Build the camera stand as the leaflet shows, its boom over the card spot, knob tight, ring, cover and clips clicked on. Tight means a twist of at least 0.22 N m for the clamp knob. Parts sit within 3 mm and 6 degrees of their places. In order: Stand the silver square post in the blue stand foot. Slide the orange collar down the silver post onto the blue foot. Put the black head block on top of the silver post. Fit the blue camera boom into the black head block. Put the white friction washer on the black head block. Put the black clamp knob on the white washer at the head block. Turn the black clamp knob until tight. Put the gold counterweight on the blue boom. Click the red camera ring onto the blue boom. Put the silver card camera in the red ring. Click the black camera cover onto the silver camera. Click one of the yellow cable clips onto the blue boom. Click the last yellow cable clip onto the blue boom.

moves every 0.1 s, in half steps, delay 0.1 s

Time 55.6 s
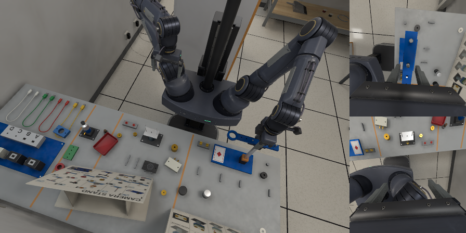C558 R505665411500600500404500529110e473620481 L607691337500600500471500404040e636598401

hold
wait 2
L500482500
L500464500500500500510
L503452492
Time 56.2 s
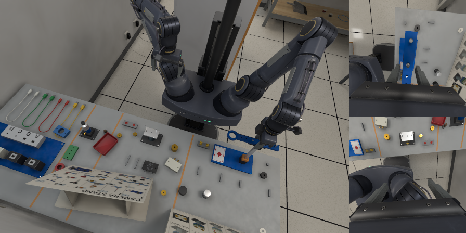C558 R505665411500600500404500529110e473620481 L607688337500600500471500404040e636598403

L508452477500498500500
L517456447500494500500
L523466421500488500500
L524492403500482500500
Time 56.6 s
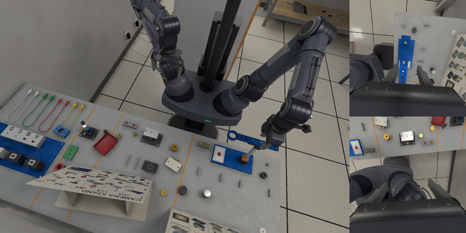C558 R505665411500600500404500530110e473620482 L609679330500600500474500404050e636598398

L522520399500480500500
L520544400500478500500
L516560406500476500500
L513570414498474501500
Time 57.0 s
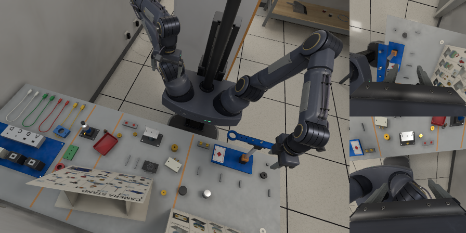C558 R505665411500600500404500529110e473620482 L613684309500600501488501401050e633602378

L513576418497474499500
L512580421497474499500
L509584424498474501500
L510584426498474501500
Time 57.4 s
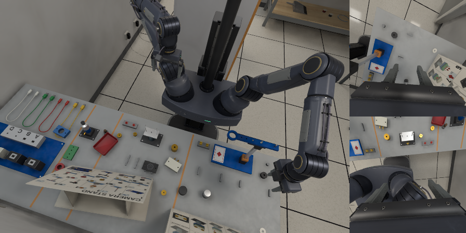C558 R505665411500600500404500529110e473620482 L616700292500600501507501400050e630610359

L510584426497474499500
L510582426497474499500
L509582424498474501500
L511580424498474501500
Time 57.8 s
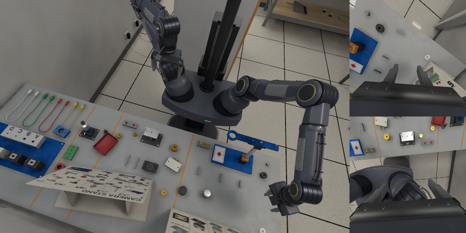C558 R505665411500600500404500529110e473620482 L618715278500600501523501403050e627620346

L512578421498474501500
L512566427497476499500
L511552439497480499500
L508538453497486499500
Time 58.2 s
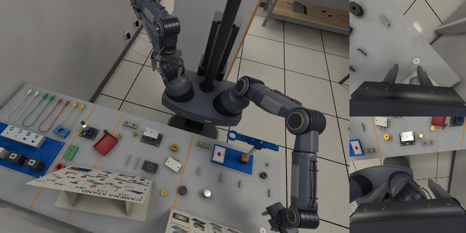C558 R505665411500600500404500530110e473620482 L620731262500600501540501408050e624638332

L506524467498490501500
L504510483
L502502495
hold
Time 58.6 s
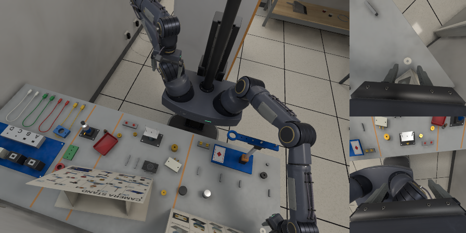C558 R505665411500600500404500529110e473620482 L621737254500600500547500412050e622648326

hold
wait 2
L501496502
hold
hold
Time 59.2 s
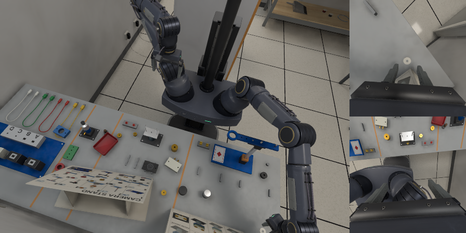C558 R505665411500600500404500529110e473620482 L621737254500600500547500412050e622648327

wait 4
L499518503
L500538504
L500554504e507532491
L499552503
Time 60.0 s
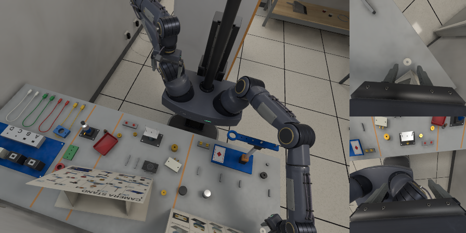C558 R505665411500600500404500529110e473620482 L621742254500600500547500412050e623652325

L499542503
L501528502
L501512502
hold
